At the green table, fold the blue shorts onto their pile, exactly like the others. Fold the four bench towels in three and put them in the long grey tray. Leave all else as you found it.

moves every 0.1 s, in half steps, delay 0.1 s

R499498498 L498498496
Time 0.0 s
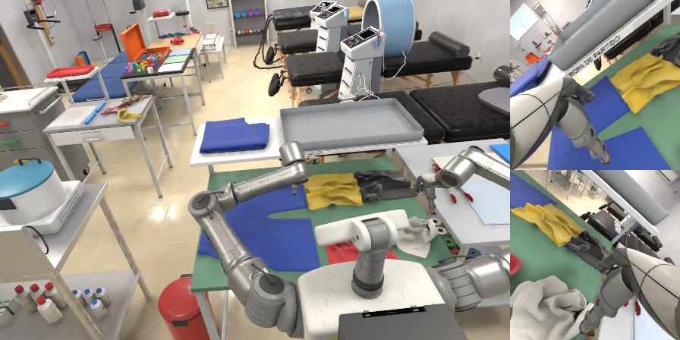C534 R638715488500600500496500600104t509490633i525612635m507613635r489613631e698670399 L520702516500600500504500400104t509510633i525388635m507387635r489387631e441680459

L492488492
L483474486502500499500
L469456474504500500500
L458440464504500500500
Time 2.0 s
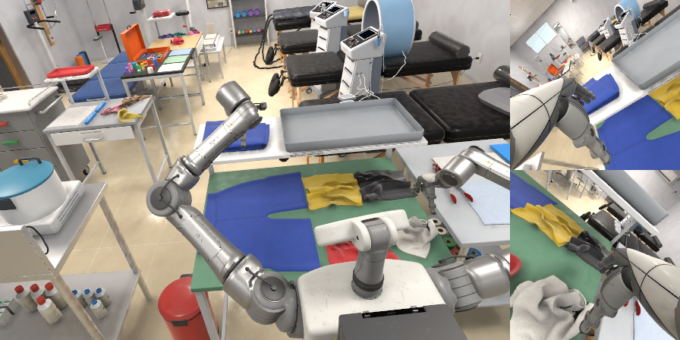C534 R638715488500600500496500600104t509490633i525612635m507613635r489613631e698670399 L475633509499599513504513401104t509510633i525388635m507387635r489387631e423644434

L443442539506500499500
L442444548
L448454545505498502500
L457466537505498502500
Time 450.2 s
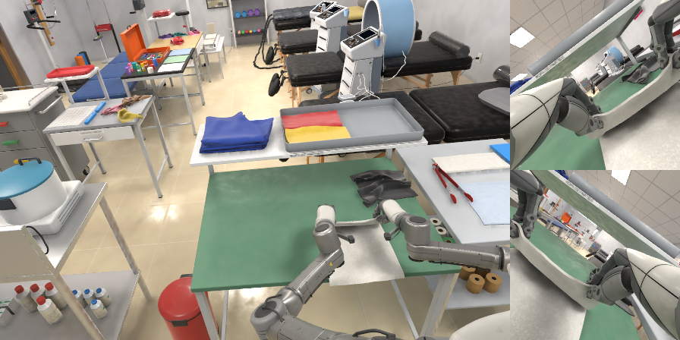C534 R599736490490585552484447583000t517541635i527556636m510556637r489552632e684705395 L550735489509585552486553416000t517459635i526445636m506442637r489449632e491710370

R501520469t505539480 L500518470502500499500t505461480
R500518471t505539480 L500518471t505461480e495516478
R500518471502500499500t505539480e504512489 L500518471503502501500t505461480
R501516473t505539480 L499518472t505461480
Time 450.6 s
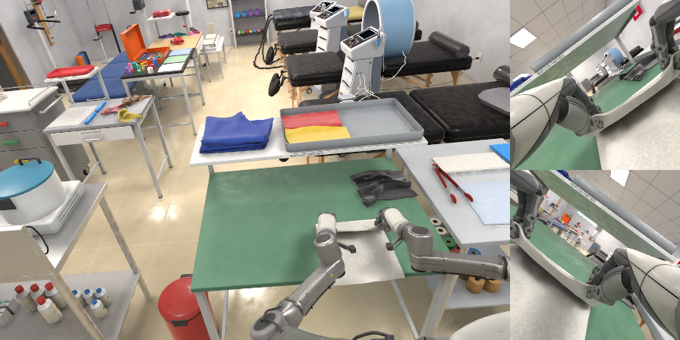C534 R599740484490584553485446583000t517541635i527556636m510556637r489552632e686709392 L550740483509584553487554417000t517459635i526445636m506442637r489449632e489714364

R501516473t505539480 L499518474502500499500t505461480
R501518473503500501500t505539480 L501518473t505461480
R502518475t505539480 L502516475502500499500t505461480
R501516478t505539480 L499514478t505461480
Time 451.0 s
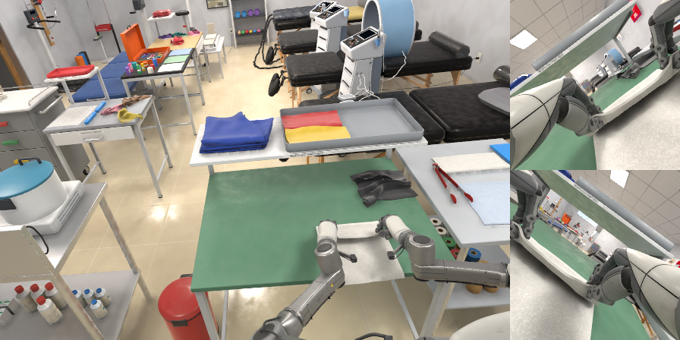C534 R599744478490583555485445582000t517541635i527556636m510556637r489552632e687713388 L550744478509584554486555418000t517459635i526445636m506442637r489449632e489718359

R499512483t505539480 L499512483503500501500t505461480
R500508489t505539480 L500508489t505461480
Rt505539480 L502502495t505461480
Rt505539480 L501500497t505461480
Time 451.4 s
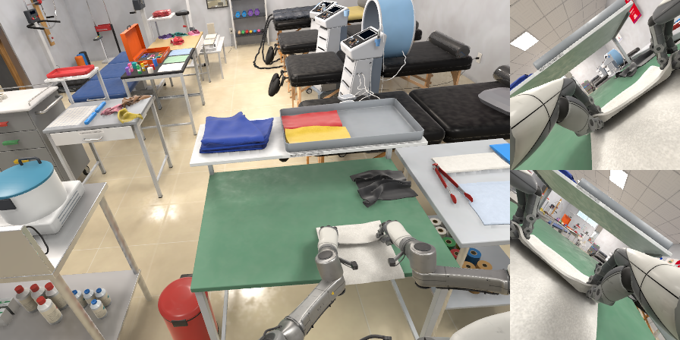C534 R599746475490583555485444582000t517541635i527556636m510556637r489552632e687714387 L550746475509583555486556418000t517459635i526445636m506442637r489449632e490720356

Rt505539480 Lt505461480
Rt505539480 Lt505461480
Rt505537481i492477489m496486493 Lt505462481i493522489r500499500
Rt502524489i495488495m497494496r500507501 L501496497t503475489i496511495m500506495r500493501
R503498497t499500497i498506499m498510499r500517501 Lt499500498i499492500m500491498r500484501
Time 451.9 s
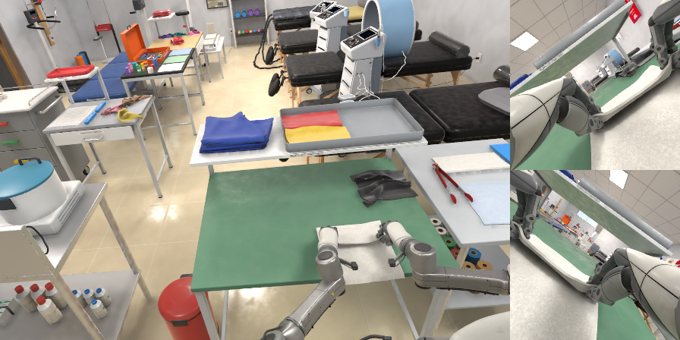C534 R599746475490583555485444582000t517541635i527556636m510556637r489552632e687714387 L550746475509583555486556418000t517459635i526445636m506442637r489448632e490720356

Rt497484500i499519500m498515499r500519500 Lt498515499i499486499m500485499r500481500
R501498497t497481500i499519500m499519500r500517499 Lt497519500i500481500m499485499r500481500
Ri499516499m499513500r500509499 Li500484499m500489500r500489499
Rt499495500i500505499m499506500r500505499 Lt499505500i500492500m500495500
